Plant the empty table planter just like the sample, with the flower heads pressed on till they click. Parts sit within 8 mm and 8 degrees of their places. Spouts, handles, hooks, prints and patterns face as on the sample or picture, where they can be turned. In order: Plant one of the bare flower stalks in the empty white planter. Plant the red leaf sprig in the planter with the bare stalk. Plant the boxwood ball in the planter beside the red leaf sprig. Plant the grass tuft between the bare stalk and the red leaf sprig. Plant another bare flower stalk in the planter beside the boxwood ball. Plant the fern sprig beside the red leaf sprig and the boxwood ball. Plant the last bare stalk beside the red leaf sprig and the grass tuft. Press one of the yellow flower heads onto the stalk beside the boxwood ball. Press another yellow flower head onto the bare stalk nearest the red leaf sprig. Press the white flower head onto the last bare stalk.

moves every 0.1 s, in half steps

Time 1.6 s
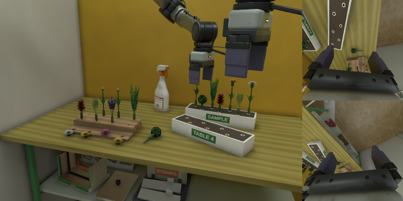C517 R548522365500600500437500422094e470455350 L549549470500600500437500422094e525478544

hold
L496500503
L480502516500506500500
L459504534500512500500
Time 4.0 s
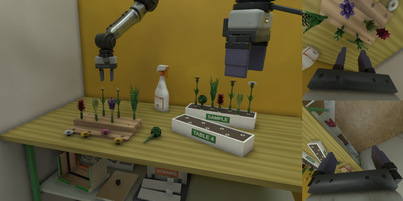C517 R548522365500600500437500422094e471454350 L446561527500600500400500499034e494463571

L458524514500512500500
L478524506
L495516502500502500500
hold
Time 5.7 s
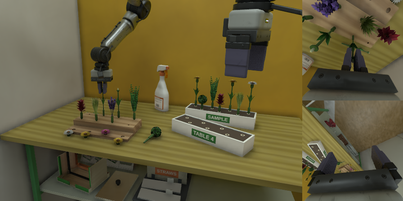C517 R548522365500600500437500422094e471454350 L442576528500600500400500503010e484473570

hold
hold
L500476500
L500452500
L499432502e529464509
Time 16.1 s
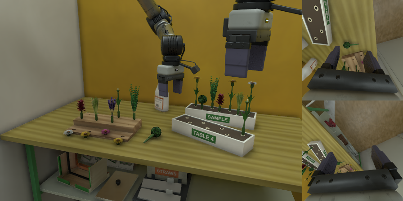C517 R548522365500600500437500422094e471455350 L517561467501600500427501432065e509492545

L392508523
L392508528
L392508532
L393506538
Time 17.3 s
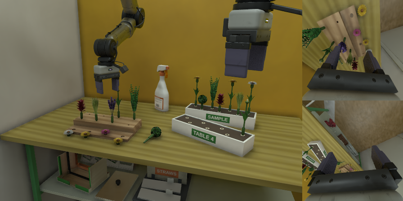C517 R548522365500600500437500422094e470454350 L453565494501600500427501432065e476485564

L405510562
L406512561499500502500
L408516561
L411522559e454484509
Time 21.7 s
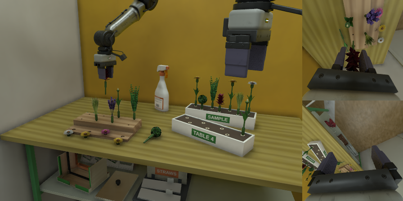C517 R548522365500600500437500422094e470454350 L450557527500600500442500418037e494462572

L612502533499486497500
L611504530498486499500
L614506525500486500500
L615508519500486500500
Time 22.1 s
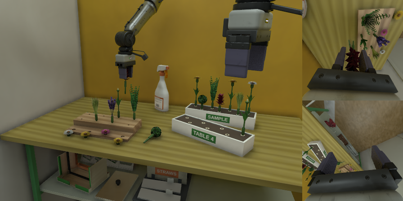C517 R548522365500600500437500422094e471454350 L470558532500600500450500414037e511450568

L616508508500486500500
L615508498500486500500
L614508487500486500500
L610508478500486500500
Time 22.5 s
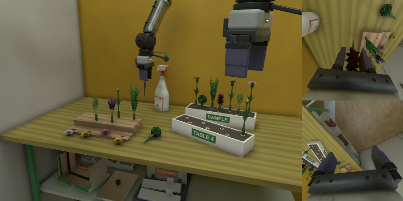C517 R548522365500600500437500422094e471454350 L497560532500600500460500408037e521442563

L609508466501486498500
L608508456501486498500
L601508443500486500500
L596508436500486500500
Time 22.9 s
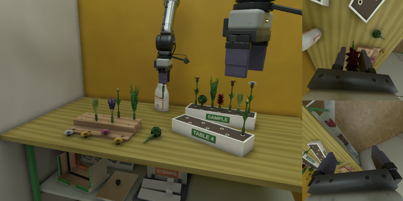C517 R548522365500600500437500422094e471454350 L519561522500600500470500405037e524443561

L591508429500486500500
L584508425500486500500
L581508421500484500500
L580510418500484500500
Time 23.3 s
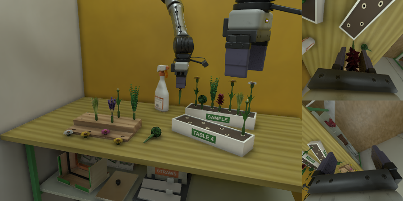C517 R548522365500600500437500422094e471454350 L537563506500600500480500402037e522455560

L581514417500486500500
L579518418500486500500
L580524420500486500500
L575530425501486498500
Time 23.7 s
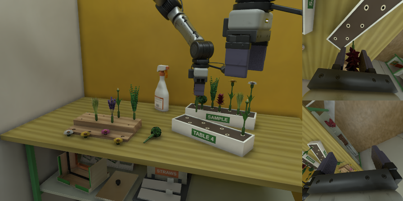C517 R548522365500600500437500422094e471454350 L554567489499600500490500400037e521474551

L560540439499488497500
L541548458499490497500
L518544483
L505532496
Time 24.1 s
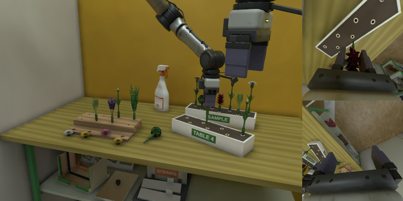C517 R548522365500600500437500422094e471454350 L561576481500600500496500400037e521487539

L501516503500500500500
hold
L500500500
hold
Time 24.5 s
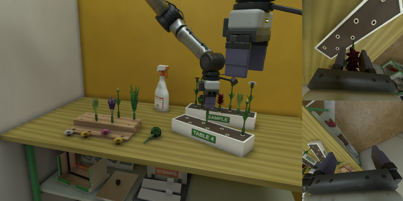C517 R548522365500600500437500422094e471454350 L561577482500600500496500400037e521488538

hold
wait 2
L504508502501500498500
L505514503504500497500
L504516502505500496500
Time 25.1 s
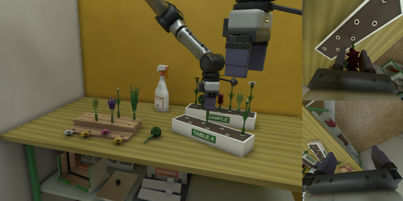C517 R548522365500600500437500422094e471454350 L562579482501600501496501400037e521489537

L504514502
L502514501
L502512501
L500512500
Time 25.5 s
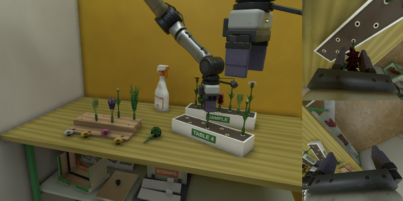C517 R548522365500600500437500422094e471454350 L562582482502600502496502400037e520490536

L500512500
hold
hold
hold
hold
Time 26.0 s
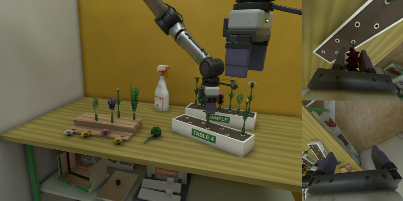C517 R548522365500600500437500422094e471454350 L562583482503600502496502400037e520491535

hold
L498512499501500498500
L498520499
L496524500
L497524501501500498500
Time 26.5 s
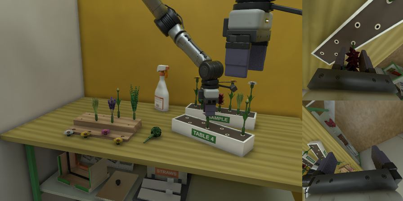C517 R548522365500600500437500422094e471454350 L562586482504600502496502400037e519493534

L498526499
L498526499503500499500
L498522499
L496518500501500498500
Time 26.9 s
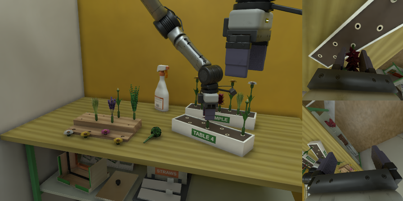C517 R548522365500600500437500422094e471454350 L562590482504600503496504400037e518495531

hold
L491520500
hold
hold
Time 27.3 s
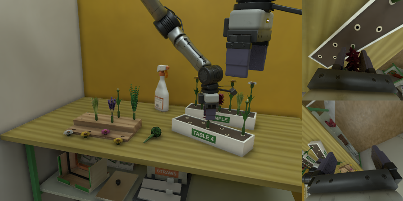C517 R548522365500600500437500422094e471455350 L563590482506600503496504400037e518495531

L490512501
L490506501499500502524
L493504501
hold
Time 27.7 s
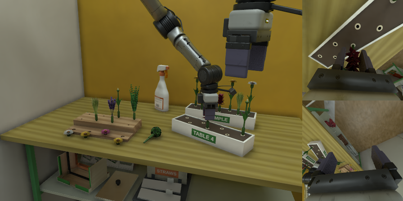C517 R548522365500600500437500422094e471455350 L562590482506600503496503400039e518495532

hold
L500498500
hold
hold
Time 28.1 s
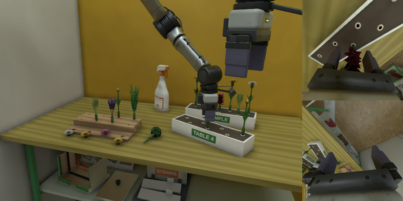C517 R548522365500600500437500422094e471454350 L562590482505600503496503400061e518495532

hold
L500478500
L500454500
L502436501
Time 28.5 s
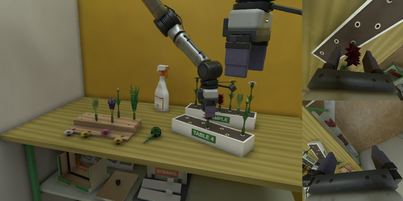C517 R548522365500600500437500422094e470454350 L562584482505600503496503400061e519493534

L497434501500498500500
L483440502501490507500
L468452505500482513500
L445468509498476520500
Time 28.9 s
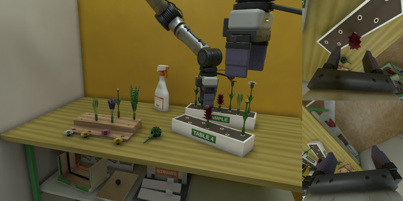C517 R548522365500600500437500422094e471454350 L557572482499600503505503400061e520486541

L428484511498472521503
L421494512497470523500
L422502510495470522500
L424510511493470521500
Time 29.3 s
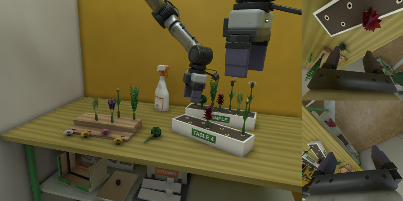C517 R548522365500600500437500422094e471454350 L543571484485599499523503403064e516483547

L424516511491470520500
L426522510491470520500
L429528509491470520500
L430536508490470519500e469508515
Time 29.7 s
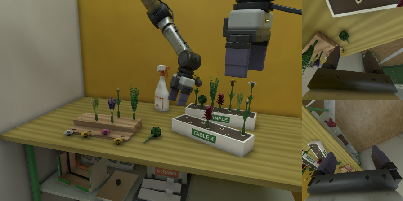C517 R548522365500600500437500422094e471454350 L526576487471595487546502411064e510484551

L433540507488470518500
L437544507485470519500
L440546506486470517500
L445552505486470517500
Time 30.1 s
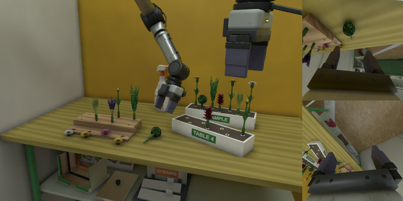C517 R548522365500600500437500422094e470454350 L514584488464589472562501421064e502487553

L453556502484472516500
L468558501484474512500
L477554501487476511500
L488542501491482509500
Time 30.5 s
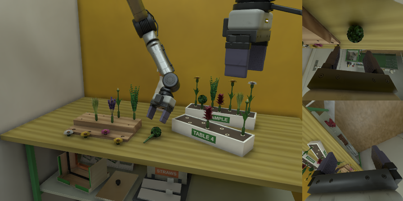C517 R548522365500600500437500422094e471454350 L506597488462580455577501436064e492496551

L496528498494490503500
L501514498
hold
hold
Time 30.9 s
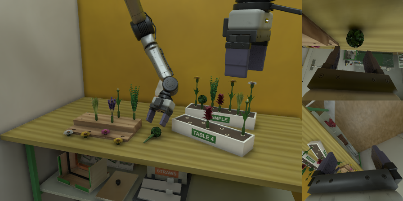C517 R548522365500600500437500422094e471454350 L506600488463579452579500438064e489499548

hold
hold
L500516500
L503534499
L501548498
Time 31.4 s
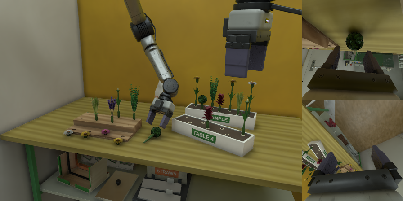C517 R548522365500600500437500422094e471454350 L506603488462579452579500438064e489501546

L501550498500502500496
L500542500
L500530500
L500516500502500501496
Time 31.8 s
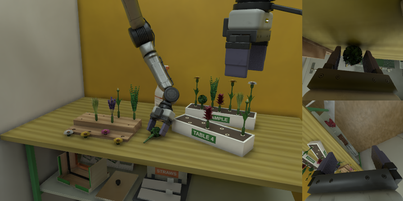C517 R548522365500600500437500422094e471454350 L506612488462579452578500437060e488507538

L500506500
L500502500501500498496
hold
L500500500500500500496
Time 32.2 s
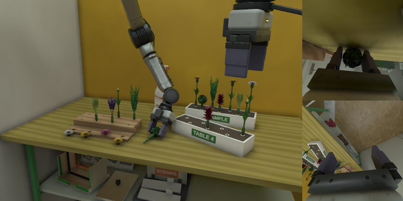C517 R548522365500600500437500422094e471454350 L506613488462580453578500437052e488507537

hold
L500498500500500500496
hold
L500500500500500500496
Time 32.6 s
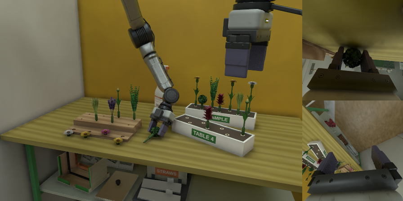C517 R548522365500600500437500422094e471454350 L506612488462580453578500437046e488507538

L502498501
L502482501505498496496
L503462504512498491500
L505448507522498485506
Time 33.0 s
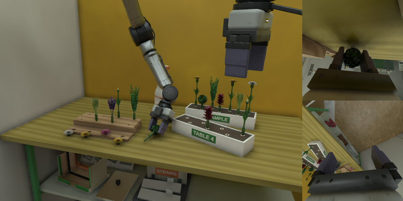C517 R548522365500600500437500422094e470454350 L506609488465583456578500438044e489504542

L511442506528498479500
L513438505528498477500
L517438507530496478500
L523440508531496476500
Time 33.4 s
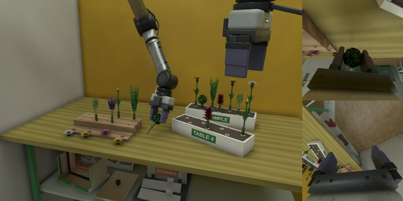C517 R548522365500600500437500422094e470454350 L509596490479594474579500439044e493493552

L529442509531496476500
L537446511531496476500
L543448514533496477500
L548450512533496477500
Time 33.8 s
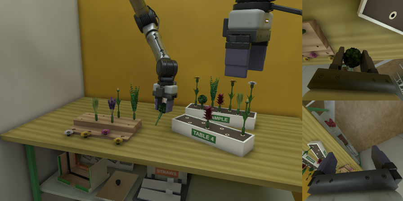C517 R548522365500600500437500422094e470454350 L516584492497600496581500441044e494490555

L551454514533496477500
L556460514533496477500
L558466515533496477500
L562472515533496477500
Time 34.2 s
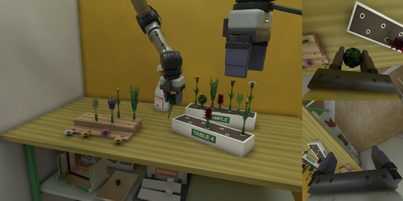C517 R548522365500600500437500422094e471454350 L527575495513597519583500444044e497491553

L564480516532496479500
L566492517534498480500
L564502516534498480500
L552516512531498480500e517530457
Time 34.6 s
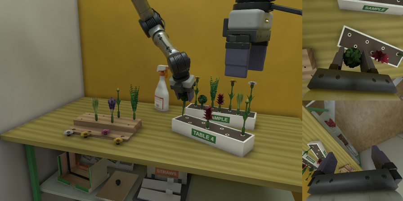C517 R548522365500600500437500422094e471454350 L541573498527587542584500446044e501496546

L538526509525498484500
L519528506515498490500
L505524503
L500516500
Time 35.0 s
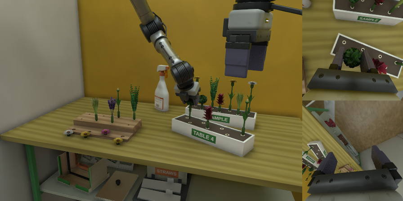C517 R548522365500600500437500422094e471454350 L546578500532579552585500447044e502500540

hold
hold
hold
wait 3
L499506497
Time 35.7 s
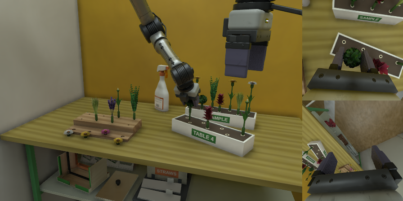C517 R548522365500600500437500422094e470454350 L546579500532579552585500447044e501501539

L501512494
L502514496
L504510502
L502506508
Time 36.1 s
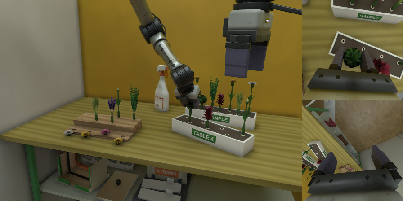C517 R548522365500600500437500422094e470454350 L546582499533579552585500447044e501502538

L503506506
L501508503
L499510497
L499508497
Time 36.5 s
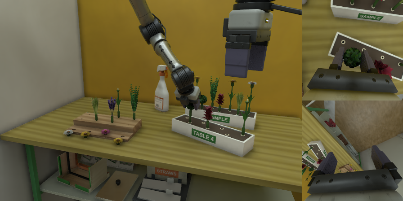C517 R548522365500600500437500422094e470454350 L547583500532579552585500447044e501502538

L498506499
hold
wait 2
L498512499500500500490
L498520499
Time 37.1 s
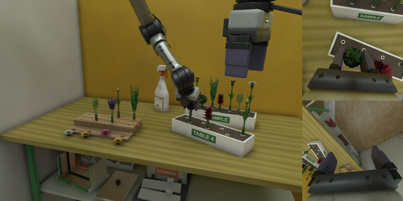C517 R548522365500600500437500422094e471455350 L547584500533579552585500447044e501503537

L498526499501500498500
L497528501
L497528501501500498490
L497526501500502500490
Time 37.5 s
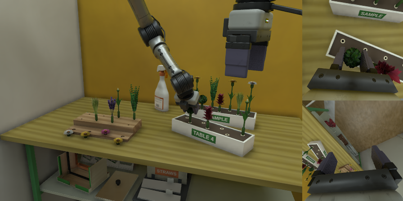C517 R548522365500600500437500422094e471455350 L547588500533578553585500447041e500505534

L497526501500502500490
L497526501500500500490
L497524501
L497530501498500499500
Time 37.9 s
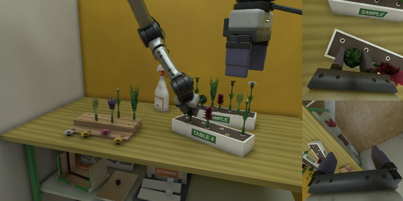C517 R548522365500600500437500422094e471454350 L547590500533578553585500447040e499506532

Le500506491
L495530502
hold
hold
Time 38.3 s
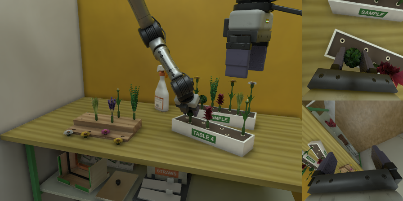C517 R548522365500600500437500422094e471455350 L547590499533577554585501447040e500506532

L495516502
L495506502496500498520
L496502503
L497502501
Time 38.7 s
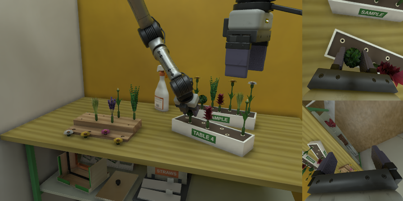C517 R548522365500600500437500422094e470455350 L547590500534577553585499447043e500506533

hold
hold
hold
hold
hold
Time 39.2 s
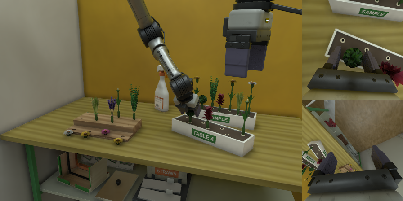C517 R548522365500600500437500422094e471454350 L546590500534578553585499447060e500506533

L500476500
L500450500
L497430501497502501500e515466540
L489424499496506503500
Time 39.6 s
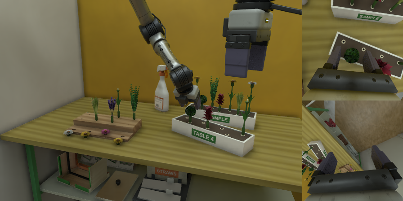C517 R548522365500600500437500422094e471454350 L546582499534578552584499446060e501502538

L462426495493512505500
L430438491488518509500
L404456489487520511500
L393472488486522513500e479468543
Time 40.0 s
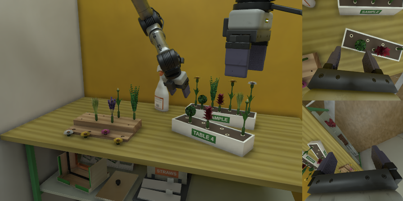C517 R548522365500600500437500422094e470454350 L531568498535585540577499436060e499493549

L385486486486522513500e476476535
L383492489486522513500e472482530
L382496491488522514500e467486528
L384496496488522514500e468484526
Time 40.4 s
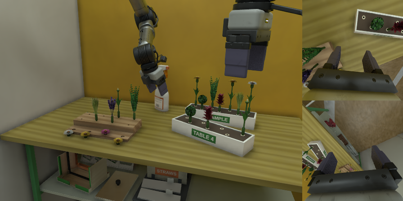C517 R548522365500600500437500422094e471455350 L509566496532590528567499425060e494489556

L384496501489520517500e469484524
L384496508489520517500e469482524
L386494513490522515500e469480524
L385494520490522515500e471476525
